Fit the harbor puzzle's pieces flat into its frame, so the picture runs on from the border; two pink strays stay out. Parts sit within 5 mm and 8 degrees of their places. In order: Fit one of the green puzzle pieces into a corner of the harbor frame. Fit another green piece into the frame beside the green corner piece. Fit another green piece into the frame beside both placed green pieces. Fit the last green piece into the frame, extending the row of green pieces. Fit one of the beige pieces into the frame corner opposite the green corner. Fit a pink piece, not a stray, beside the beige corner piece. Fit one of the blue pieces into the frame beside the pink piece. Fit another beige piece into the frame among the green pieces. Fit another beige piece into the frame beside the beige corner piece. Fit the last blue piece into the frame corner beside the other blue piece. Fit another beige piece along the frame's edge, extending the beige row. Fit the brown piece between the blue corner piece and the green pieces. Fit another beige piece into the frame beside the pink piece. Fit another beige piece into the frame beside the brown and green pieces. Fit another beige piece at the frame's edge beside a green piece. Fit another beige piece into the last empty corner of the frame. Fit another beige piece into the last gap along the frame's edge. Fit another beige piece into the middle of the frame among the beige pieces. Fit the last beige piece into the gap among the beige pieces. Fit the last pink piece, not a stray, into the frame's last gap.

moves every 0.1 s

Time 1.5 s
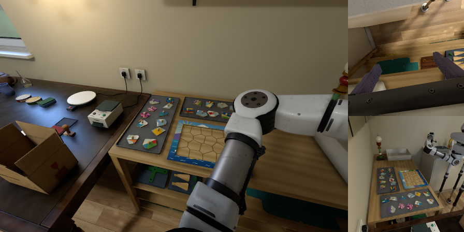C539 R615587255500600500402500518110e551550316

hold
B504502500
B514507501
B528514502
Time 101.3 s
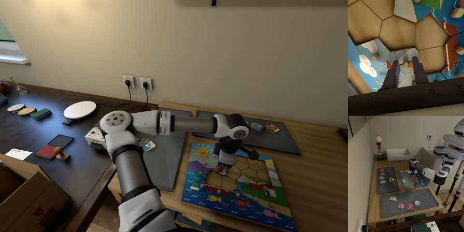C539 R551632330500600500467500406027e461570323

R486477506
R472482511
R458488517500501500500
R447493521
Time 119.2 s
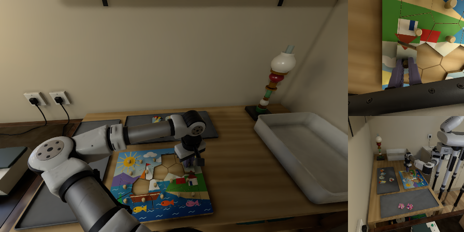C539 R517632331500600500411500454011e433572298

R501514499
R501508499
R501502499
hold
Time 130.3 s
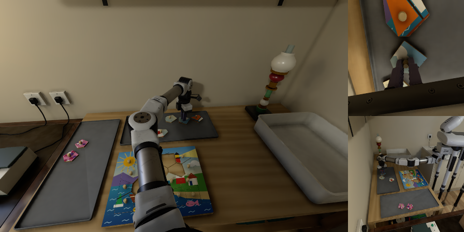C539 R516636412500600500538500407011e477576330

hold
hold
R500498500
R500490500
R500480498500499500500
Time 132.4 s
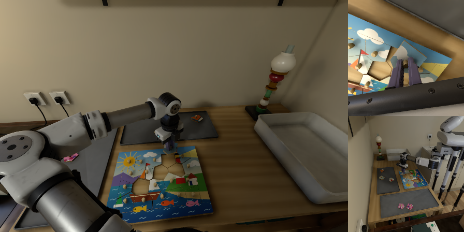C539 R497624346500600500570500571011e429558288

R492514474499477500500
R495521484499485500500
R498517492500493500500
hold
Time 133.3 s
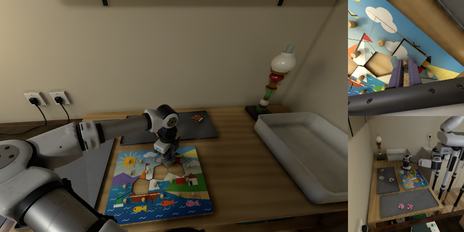C539 R496632340500600500556500583011e426559283

R500514501
R500508502
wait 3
R499500501500500500516
hold
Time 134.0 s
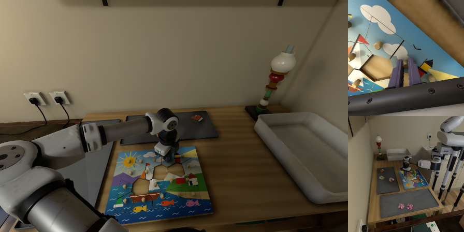C539 R496635340500600500555500584011e426560284

hold
hold
R500500501
hold
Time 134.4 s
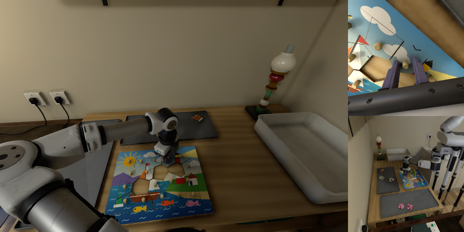C539 R496635340500600500555500584027e426560284

R500494500e499502499
R500484500e499496497
R500477504
R500477512
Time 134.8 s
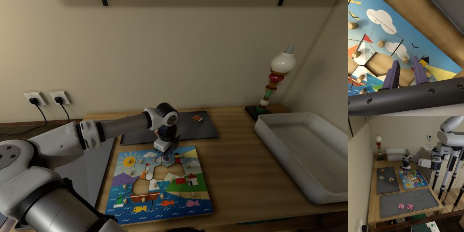C539 R496629341500600500555500584027e426559283

R501482525500501500500
R500488539
R501493550500502500500
R501495557
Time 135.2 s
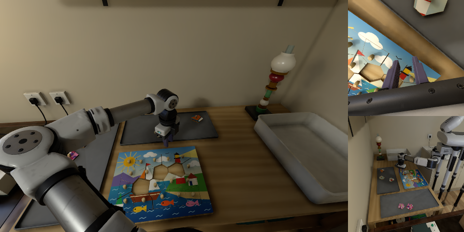C539 R496624357500600500556500583027e431558291

R501496560500502500500
R500497561
R500499561501502500500
R500501561501502500500
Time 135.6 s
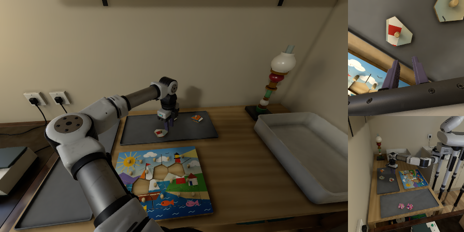C539 R496623382500600499558501581027e442560306

R500503561501502500500
R501505562
R500506558501502501500
R500506551
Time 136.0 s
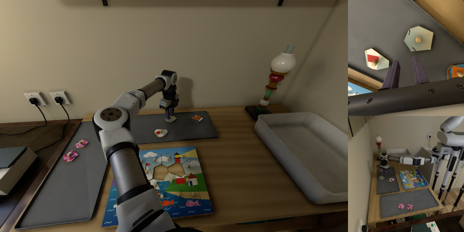C539 R496625405500600499560501580027e459565321

R500506538
R500507526
R500506515
hold
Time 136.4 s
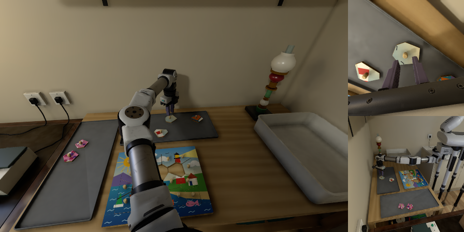C539 R496627415500600499561501580027e472569328

R499501501500501500500
R499500500
R500500500500500500500
hold
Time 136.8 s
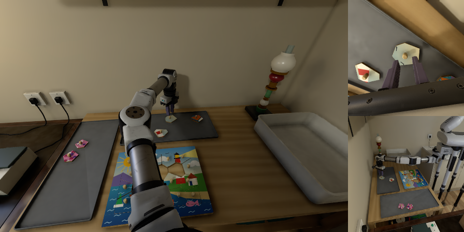C539 R496627415500600499561501579027e473569328

hold
R498511500
R498522500
R498526500
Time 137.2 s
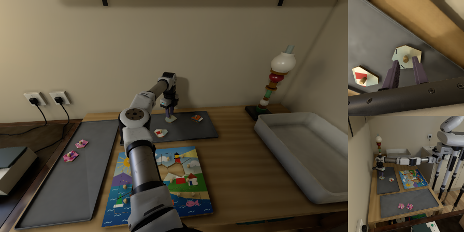C539 R496633415500600499561501579027e472571328

R499520500500500500473
R499511500
hold
hold
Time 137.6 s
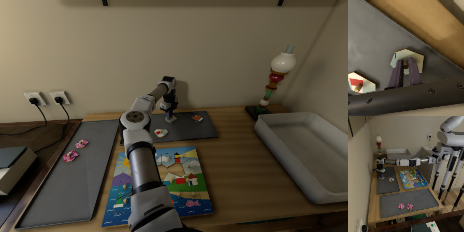C539 R495637415500600499561501579012e472573328

hold
hold
R500498500
R500490500
R500480498500501500500
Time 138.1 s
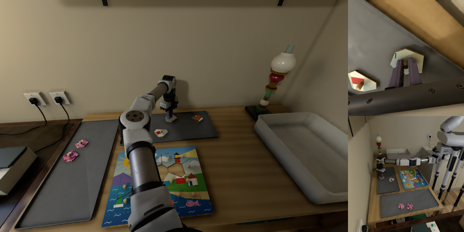C539 R495634415500600500561501579011e472573328

R500472491500507500500
R499470481500515500500
R497477467500526500500
R496487455500535500500
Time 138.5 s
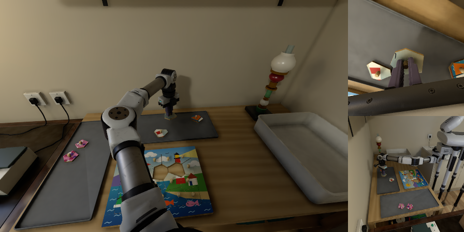C539 R495624405499600500579500561011e463566323

R495494445500542500500e449494466
R495495441499546500500
R495497438499549500500
R495498437499549500500
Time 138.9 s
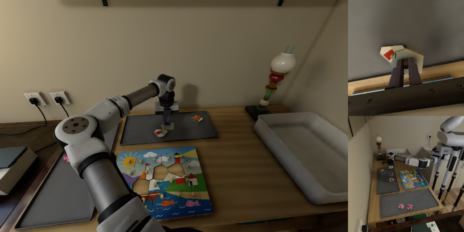C539 R493622382499600501600501501011e444563309

R495499437499549499500
R495501438499549500500
R496503438499550500500
R496503437499550500500
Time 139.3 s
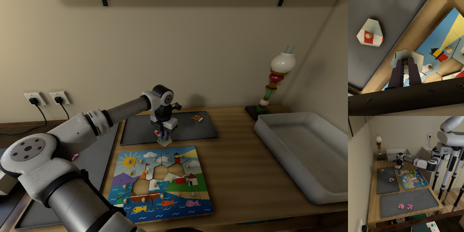C539 R491622357500600501578501438011e430564292

R495504437498549500500
R495505439498548500500
R496506446498543500500e482515464
R497507455499536500500
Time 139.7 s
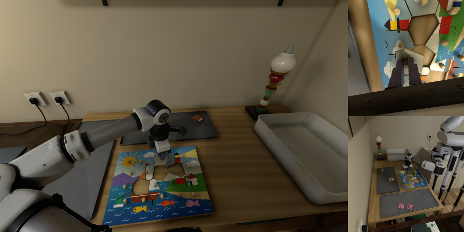C539 R489624334500600500527500404011e421567276

R498514468499526500500
R498520479499517500500
R499516490
R500507497
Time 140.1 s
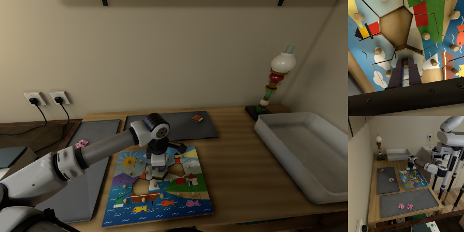C539 R489630326500600500507500400011e419573269

R501501500500500500500
hold
R500500500
R500502500
R501507500
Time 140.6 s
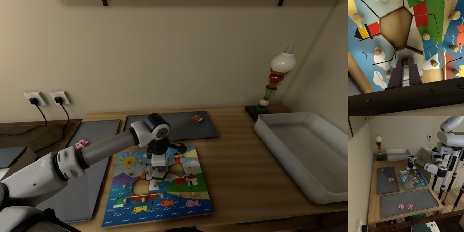C539 R489630326500600500507500400011e419573269

R501510500
R501510500
R500507500
R499506500
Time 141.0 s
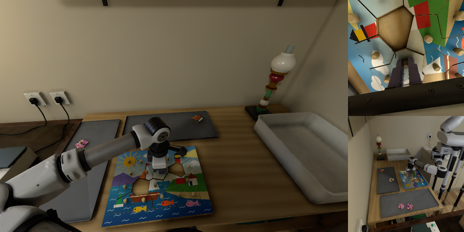C539 R489634326500600499507499400011e419574270

hold
hold
R500500500
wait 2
R500500500500500500516
hold
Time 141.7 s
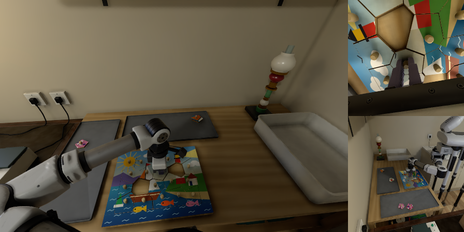C539 R489635326500600500507500400011e418575269

hold
hold
hold
hold
R500494500
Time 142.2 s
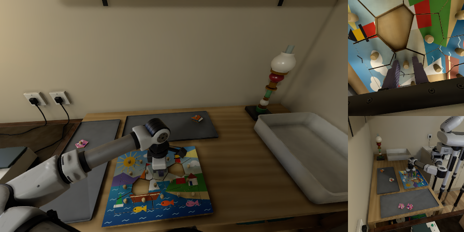C539 R489635326500600500507500400027e418575269

R500483500
R499476505501502500500
R499477514500504500500
R498483529500507500500
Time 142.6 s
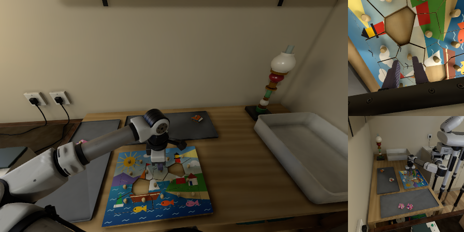C539 R489626330500600500503500400027e419571270

R497489545500511500500
R496493557500515500500
R495496566500517500500
R495499570500518500500
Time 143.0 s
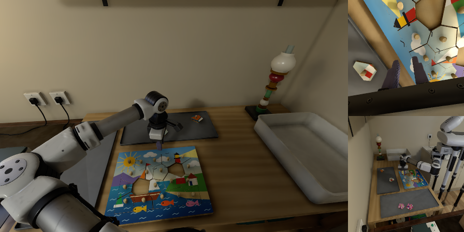C539 R487624353500600499483499401027e425570284

R495502571500518500500
R495504566501517500500
R495505558501514500500
R496506545501511500500
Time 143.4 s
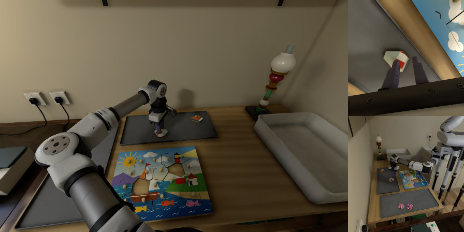C539 R485625378501600499462499407027e435571301

R497507531501508501500
R498506517501505501500
hold
hold
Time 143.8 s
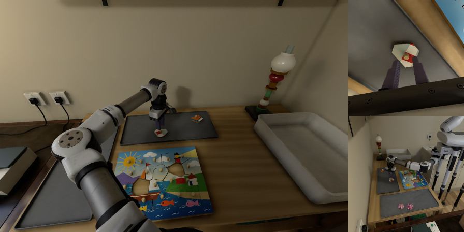C539 R484627384500600499457499410027e440572306

R500500500
hold
R500502500
R500511500
R499521500
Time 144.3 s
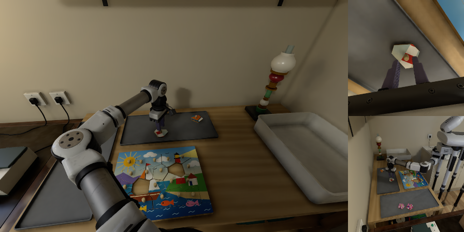C539 R484630384500600500457500410027e439573306

R499524501
R499521500500500500473
R500512500
hold
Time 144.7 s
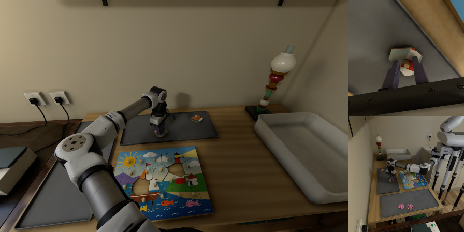C539 R484637385500600500457500410021e439577306

hold
hold
hold
R500498500
R500490500
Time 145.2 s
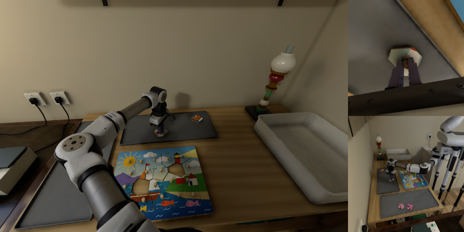C539 R484636384500600500457500410011e439577306

R500480499500499500500
R501472495500493500500e498490497
R504470490500485500500
R507479482500474500500
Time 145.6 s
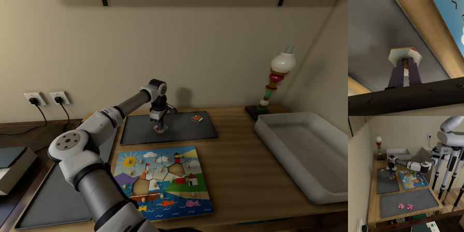C539 R485625382500600500469500405011e438573305

R510489475500465500500
R511495469500458500500
R512496467500453500500
R513497466500451499500
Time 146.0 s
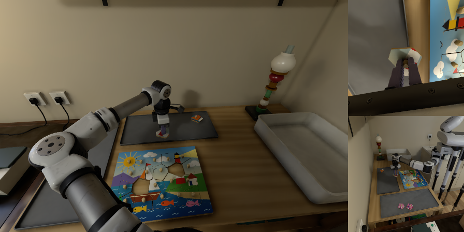C539 R489623370499600500528501404011e434570299

R513498466499451499500
R513499466499451499500
R513500466499450500500
R513500465500450500500
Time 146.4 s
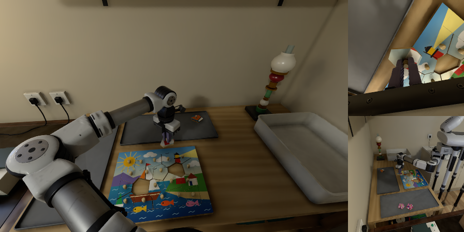C539 R495623356500600500583500444011e430566293

R513501466500450500500
R513502466500450500500
R513503466499451500500e494492488
R513503466500451499500
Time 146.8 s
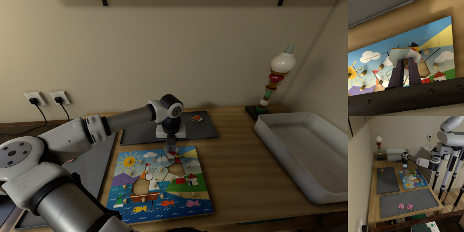C539 R500623342500600500600500508011e428561288

R513503466500451499500
R511503470500456500500
R509505475499464500500
R506513483499474500500
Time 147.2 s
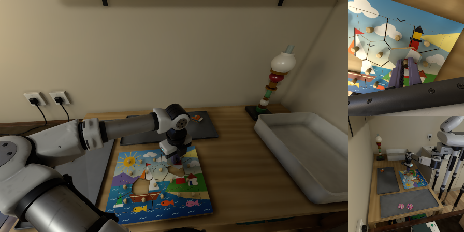C539 R504625331500600500580500561011e427557284

R504519489500483499500
R502515494500492500500
R501506498
hold
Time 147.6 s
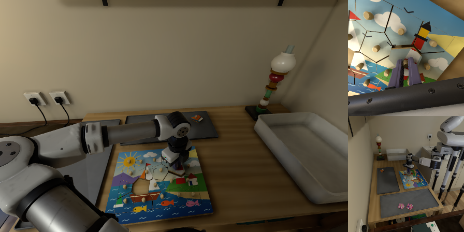C539 R505630328500600500573500569011e427557284

hold
hold
R500508501
R500515501
R500514500
